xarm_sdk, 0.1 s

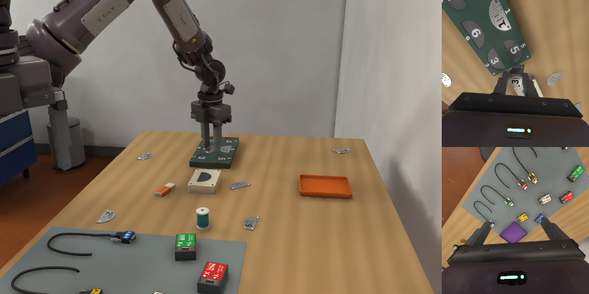R 436 81 298, 0 0 -100, 0 100 0, 110. L 70 671 73, 0 0 -100, 99 12 0, 31. Base. Camera 906 -12 487, -71 61 -36, 66 76 -2
right.set_servo_cartesian([435.9, 80.7, 298.2, -179.9, -0.1, -180.0])
right.set_gripper_position(850)
left.set_servo_cartesian([69.7, 670.7, 72.6, 180.0, 0.3, 97.1])
left.set_gripper_position(239)
base.move(0.0, 0.0, 0.0)

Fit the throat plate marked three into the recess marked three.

right.set_servo_cartesian([435.8, 81.0, 298.3, -179.9, -0.1, -180.0])
left.set_servo_cartesian([36.5, 675.4, 70.7, 180.1, 0.2, 113.1])
left.set_gripper_position(193)
base.move(0.1, 0.0, 0.0)
